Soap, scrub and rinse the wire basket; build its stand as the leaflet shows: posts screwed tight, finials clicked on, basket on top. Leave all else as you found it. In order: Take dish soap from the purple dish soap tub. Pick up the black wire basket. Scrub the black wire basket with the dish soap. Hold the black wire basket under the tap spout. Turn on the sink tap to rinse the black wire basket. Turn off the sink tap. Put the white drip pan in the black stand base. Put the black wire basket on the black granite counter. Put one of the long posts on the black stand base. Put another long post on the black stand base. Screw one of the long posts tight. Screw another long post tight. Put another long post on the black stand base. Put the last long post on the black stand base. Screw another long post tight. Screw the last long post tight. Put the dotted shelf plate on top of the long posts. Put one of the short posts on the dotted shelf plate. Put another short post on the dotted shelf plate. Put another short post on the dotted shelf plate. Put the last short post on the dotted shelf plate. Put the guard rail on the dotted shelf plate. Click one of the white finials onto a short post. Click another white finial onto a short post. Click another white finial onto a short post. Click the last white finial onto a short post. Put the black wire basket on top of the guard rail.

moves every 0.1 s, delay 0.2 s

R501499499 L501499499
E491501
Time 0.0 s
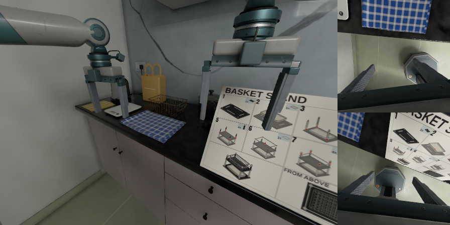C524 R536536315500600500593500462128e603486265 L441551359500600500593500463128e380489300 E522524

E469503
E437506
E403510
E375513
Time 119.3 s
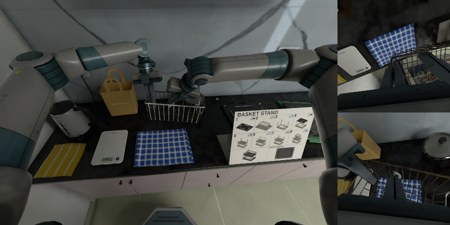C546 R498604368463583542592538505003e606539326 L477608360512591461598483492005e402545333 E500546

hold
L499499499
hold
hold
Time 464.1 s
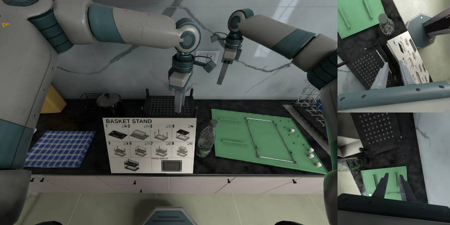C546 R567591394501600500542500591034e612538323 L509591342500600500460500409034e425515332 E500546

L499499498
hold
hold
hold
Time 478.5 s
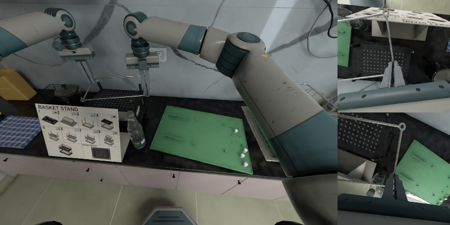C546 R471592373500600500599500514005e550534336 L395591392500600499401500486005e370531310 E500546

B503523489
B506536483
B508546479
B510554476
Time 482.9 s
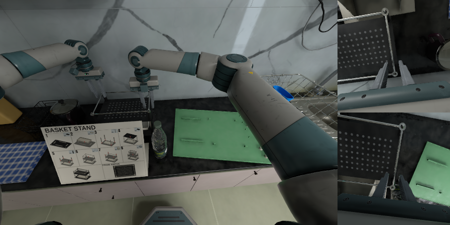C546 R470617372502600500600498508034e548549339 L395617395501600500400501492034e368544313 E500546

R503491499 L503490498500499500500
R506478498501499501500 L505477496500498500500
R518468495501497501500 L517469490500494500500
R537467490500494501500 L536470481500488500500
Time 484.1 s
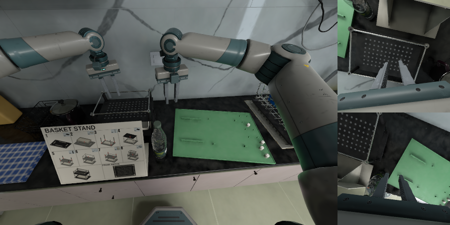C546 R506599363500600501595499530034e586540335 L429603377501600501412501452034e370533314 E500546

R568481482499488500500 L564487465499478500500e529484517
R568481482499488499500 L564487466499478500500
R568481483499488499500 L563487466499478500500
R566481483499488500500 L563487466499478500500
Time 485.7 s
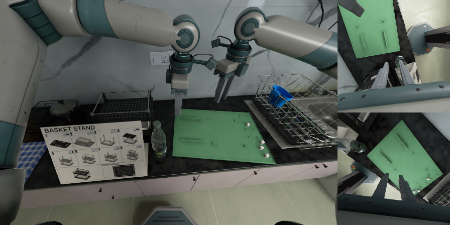C546 R553586352500600500583500556034e625537313 L510590335499600501496500400034e426509330 E500546

L512558491500477499500e521524511
L505566495500478499500e516530512
L501562497500481499500e512530511
L499553498500484500500e510527509
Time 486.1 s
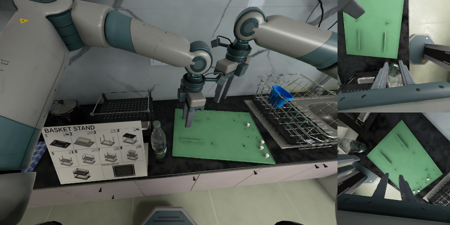C546 R552586352500600500583500556034e625537313 L516607332499600500522500402034e435515333 E500546

L499537498500479500500
L499520498501466500500
L499508499501453500500
L499501499501445500500e504491497
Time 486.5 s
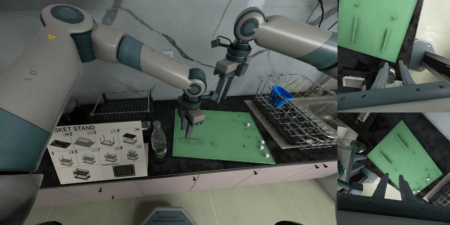C546 R553586351500600500583500556034e625537312 L516622331499600499546500411034e439522335 E500546

L499499499500442500500
L499499499500441500500
L499499499500451500500e505489496
L499499499500469500500
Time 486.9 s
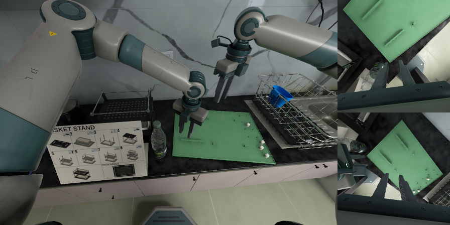C546 R553586352500600500583500556034e625537313 L516622331499600499590500456034e440518334 E500546

hold
hold
hold
hold
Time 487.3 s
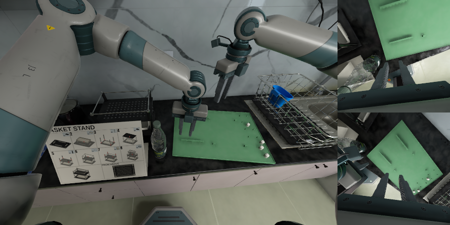C546 R552586352500600500583500556034e625537313 L516622331499600499598501482034e441516333 E500546

B500499499
B501492494
B502478485
B504463475
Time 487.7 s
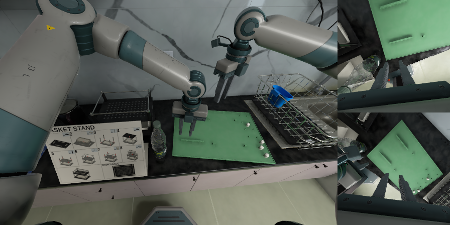C546 R553586352500600500583499556034e627537313 L517622331500600499598500482034e443516333 E500546

B504452467
B505446463
B504446463
L497498498501499500500 B504451466
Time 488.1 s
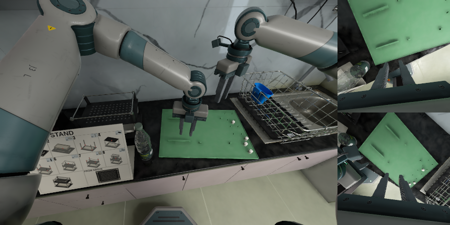C546 R553586351500600500583500556034e626537312 L517622331499600499598500481034e442516333 E500546

B503462473
B502476483
L494499499 B501489491
B503489491
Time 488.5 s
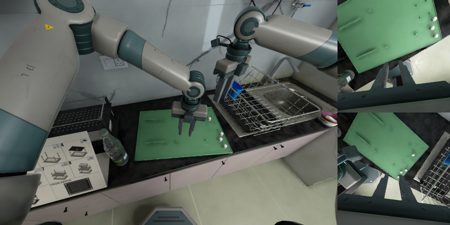C546 R551586351499600500583500556034e622537313 L515622331499600500598501482034e438515333 E500546

B507478483
B511462473
B514451465
B515445461
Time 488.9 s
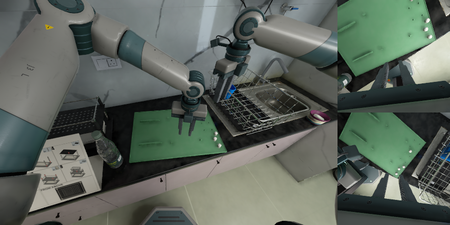C546 R554585352502600500583498556034e630537313 L518622332501600500598499482034e446516334 E500546

B514447462
R495497497500499500500 B512455467
B508468476
B504483487
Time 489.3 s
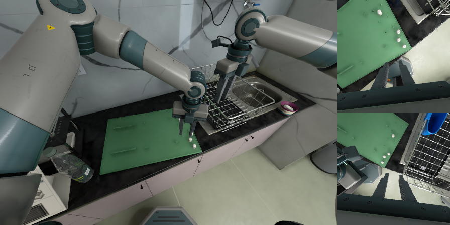C546 R552587351499600500583501556034e622537312 L515623331498600500598502482034e438515332 E500546

hold
hold
hold
hold
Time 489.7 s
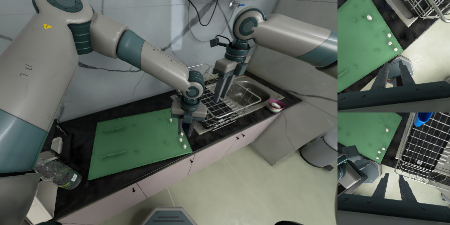C546 R552586352500600500582500557034e625537313 L515622331499600500598501482034e440515333 E500546

hold
hold
hold
R496498498
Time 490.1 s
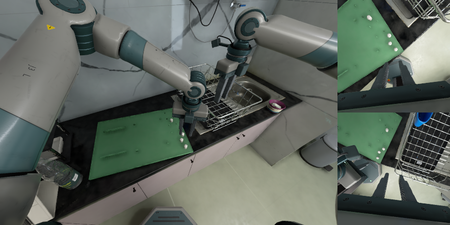C546 R553586352500600500582500557034e625537312 L516622331499600500598501482034e441515333 E500546

hold
hold
hold
hold
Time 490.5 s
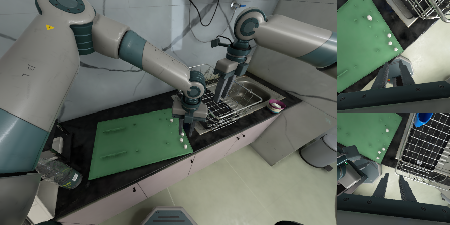C546 R553586352500600500582500557034e626537313 L516622331499600500598501482034e442515333 E500546

L499501500
L498512506
L498526513
L499542521
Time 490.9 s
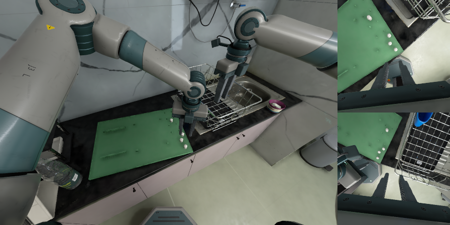C546 R553586352500600500582500557034e625537313 L516623332499600500598501482034e441516333 E500546

L500552526e506543512
L500558529501500499500e508546511
L499559529e509545509
L499551525
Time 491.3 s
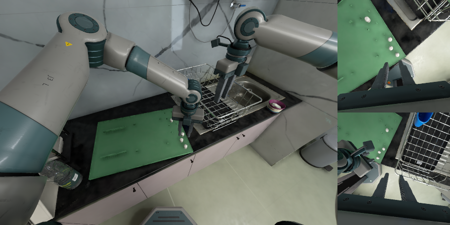C546 R553586352500600500582500557034e625537313 L517639340499600499598501482034e443528337 E500546

L499539520
L499523512
hold
L499503501
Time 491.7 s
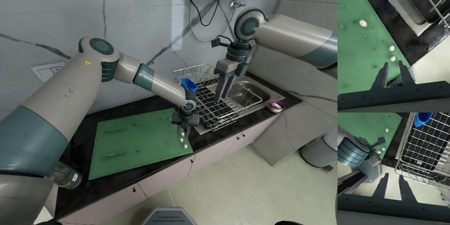C546 R553586351500600500582500557034e625537312 L517653347500600500598500482034e445540339 E500546

hold
hold
hold
L499512500500500500496
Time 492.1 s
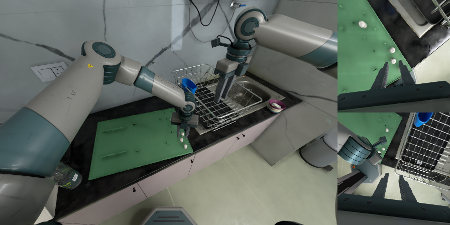C546 R553586352500600500582500557034e625537313 L517654348500600500598500482034e446540339 E500546

L498524501
L498533500
L499531500
L499521499
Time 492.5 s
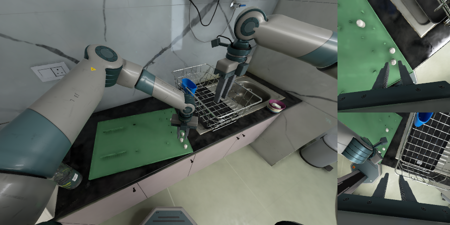C546 R553586352500600500582500557034e625537313 L516660348500600500598500482030e446545339 E500546

hold
L499502500
hold
hold
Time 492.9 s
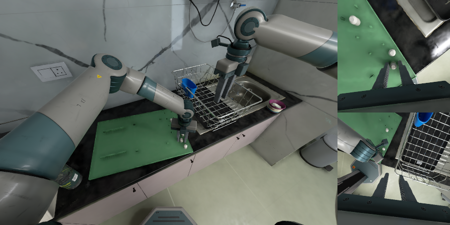C546 R553586351500600500582500557034e625537313 L516666348500600500598500482030e447549339 E500546

hold
hold
R499499499500500500496 L499499499500500500470
hold
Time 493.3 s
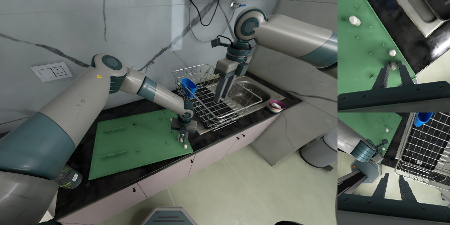C546 R553586352500600500582500557034e625537313 L516666348500600500598500482030e447549339 E500546

hold
hold
hold
hold
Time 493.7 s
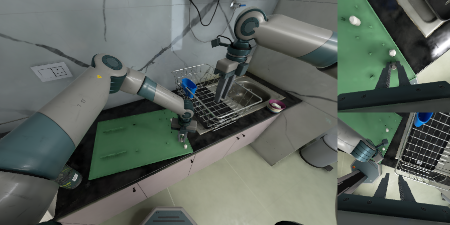C546 R553586352500600500582500557030e625537313 L516666348500600500598500482020e447550339 E500546

R497500499 L498497499
R490509504500502500500 L494485500e494489500
R481520511500504500500 L486472502e484479500
R470533519500506500500 L469464506e469471500
